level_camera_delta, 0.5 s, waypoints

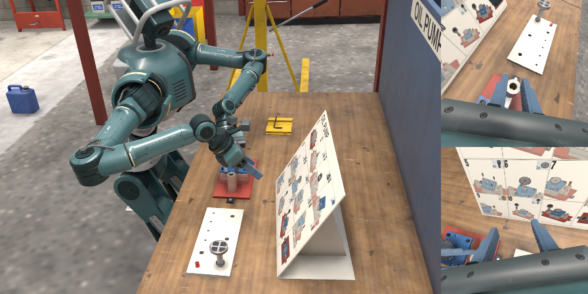R 41 716 1077, 62 77 16, 26 0 -97, 58. L -27 790 1195, 6 64 -77, -100 0 -8, 23. Base. Camera 1743, -4 51 86, 100 8 0

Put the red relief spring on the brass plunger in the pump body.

R500500500 L505484516500499500505 B500500500
